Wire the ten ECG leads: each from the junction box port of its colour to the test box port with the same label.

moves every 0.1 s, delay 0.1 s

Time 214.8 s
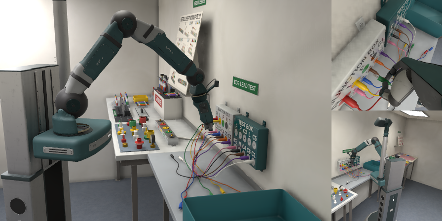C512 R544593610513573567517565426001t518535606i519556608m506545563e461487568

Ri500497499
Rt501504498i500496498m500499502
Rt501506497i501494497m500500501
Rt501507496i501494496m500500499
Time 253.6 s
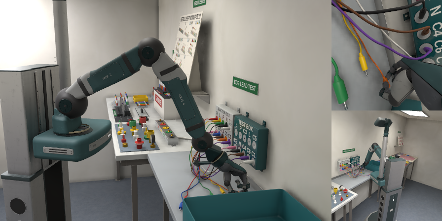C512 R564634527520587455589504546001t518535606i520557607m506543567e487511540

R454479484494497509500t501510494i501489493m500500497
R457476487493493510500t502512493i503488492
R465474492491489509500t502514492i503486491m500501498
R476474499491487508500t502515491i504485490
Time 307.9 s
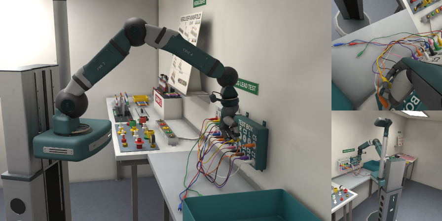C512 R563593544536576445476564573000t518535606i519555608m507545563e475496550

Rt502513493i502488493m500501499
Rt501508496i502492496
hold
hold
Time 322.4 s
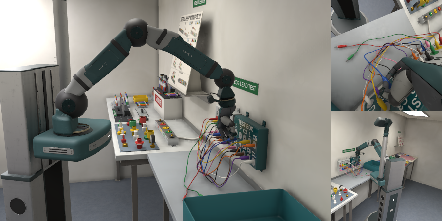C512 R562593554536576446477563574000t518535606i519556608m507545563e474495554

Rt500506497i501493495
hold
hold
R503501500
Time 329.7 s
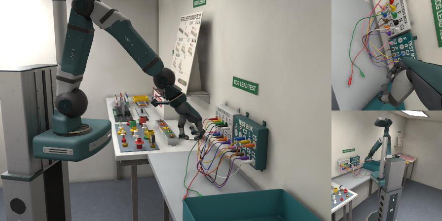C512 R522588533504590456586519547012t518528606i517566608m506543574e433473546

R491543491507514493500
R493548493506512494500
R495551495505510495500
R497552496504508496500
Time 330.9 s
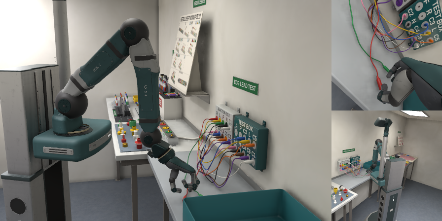C512 R517634529506595470598500521012t518528606i517566608m506544574e474495538

R500501500
R500506500
R501511500501501500500
R501513500
R501512500
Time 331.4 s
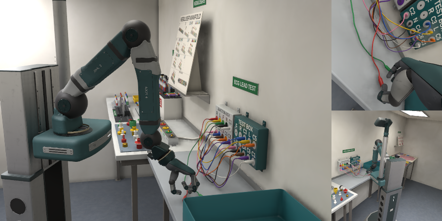C512 R518637529506595470598500520012t518528606i517566608m506544574e477499537

R500510500
R500508500
hold
hold
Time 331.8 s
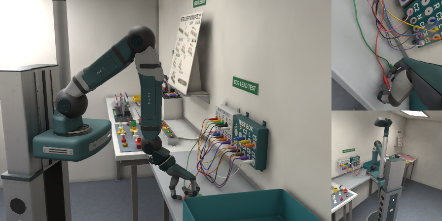C512 R518640529506595470598500520012t518528606i517566607m506544574e479501537

R499501500
hold
Rt500505500i501496501
hold
Ri501495500
Ri500495500
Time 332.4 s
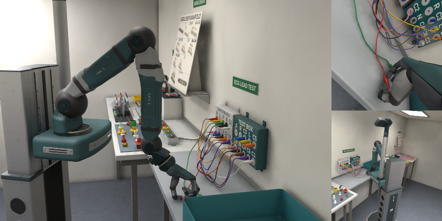C512 R518640529506595470598500520007t518532606i518563608m506544574e480501537

Ri500495500
Rt500501500i500496501
Rt500501499i500498499
Rt501508495i502493495m500500498
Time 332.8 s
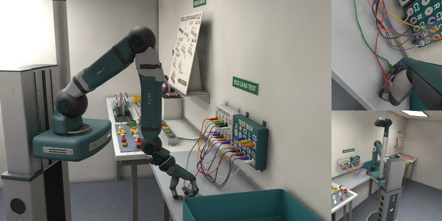C512 R518640529506595470598500520003t518533606i518559607m506544574e480501537

Rt502514492i503487492m500500497
Rm500500497
R500498500t501511495i501491496m500500497
R500490500499499501500t501507497i501494498m500500497
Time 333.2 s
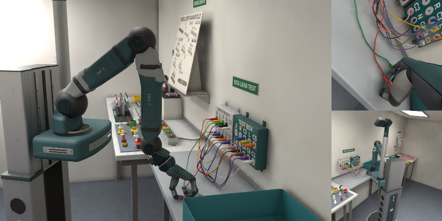C512 R518641529506595470598500520000t518535605i519557606m506544571e479501537

R500479500499498501500m500500497
R500466501497495503500i501494498m500500497
R500457503495492505500m500500497
R500453504494489506500t501508496i501493497m500500497
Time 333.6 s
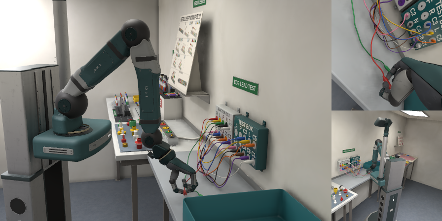C512 R518632529505595468597503523000t518535606i519557607m506544567e472494538

R500452504493487507500t501509495i501492496m500500497
R500452504492486508500t501511494i502490495m500501498
R500454505493485508500t502513492i503488493m500501498
R501456506493485508500t503515492i503487492
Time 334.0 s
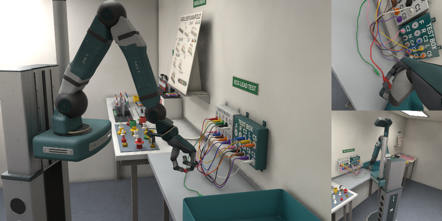C512 R517612530503591459591515540000t517535606i519557607m506544564e452480543

R502459506493485508500t503516491i503486491
R504462506494485507500
R504466507494485507500t502517490i503484490
R506469509494485507500
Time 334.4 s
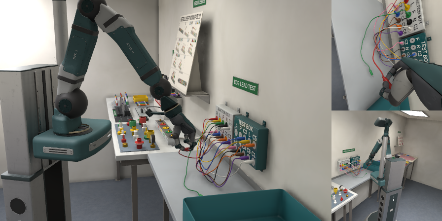C512 R518594532504587451578529556000t518536605i519556607m506545563e437474546

R508473509495485506500
R510478510495484506500
R512482511495484506500t503515492i502485491
R514486512495484506500t503511495i501489494m500501499
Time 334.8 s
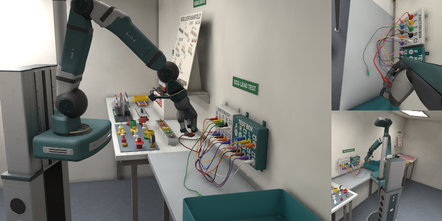C512 R522581537509582444557542571000t517536605i520556607m506545563e433473548

R515489513495484506500t503507497i501493496
R516492514496484506500
R518494515496484505500t502509495i502491494
R519496515496484505500t502509496i501491495
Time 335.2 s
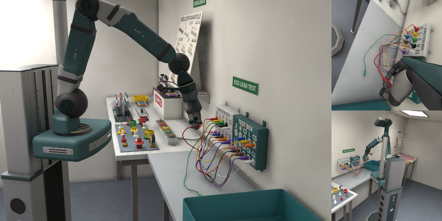C512 R527577541515580441538550578000t518536606i520556608m506546562e437474549

R520498516496484505500t502510495i501490494m500499501
R522501516496484505500t502512494i501488493
R523502516496484505500t502514492i502487491
R524504517497484505500t503516491i501485490
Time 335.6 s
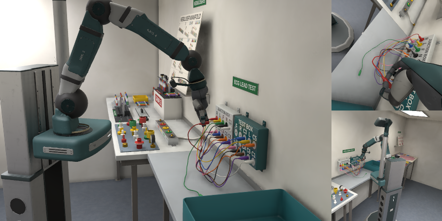C512 R538576549524577441511558581000t517536606i523556608m506545563e449478551

R526506517497483505500t504517490i499484488
R528512518497483505500i502484489
R529518519497484505500
R528526518498487503500t504517491
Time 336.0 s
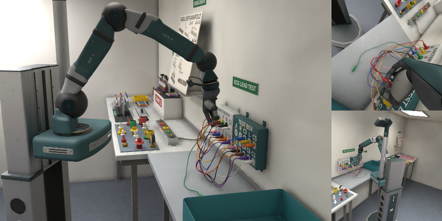C512 R548579555531577444490561578000t517536605i519556608m506545563e458483554

R524530516499491502500
R517527512500495501500
R510521508500497500500
R504511504t504515492i503485490
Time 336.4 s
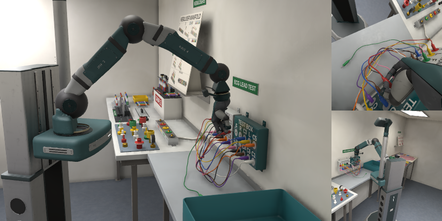C512 R559592563535577447476562574000t517536606i519556608m506545563e473494558

Rt503511495i502489493m500501499
R500500500t503507497i501493495
R500500500i500492494
Ri498492494
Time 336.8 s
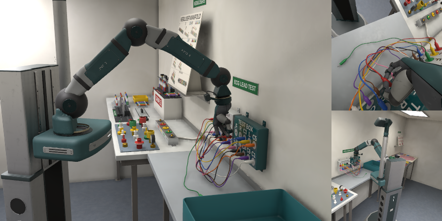C512 R559593564536577447475563574000t517536606i521556608m506546562e473494558

Ri500492495m500500501
hold
hold
hold
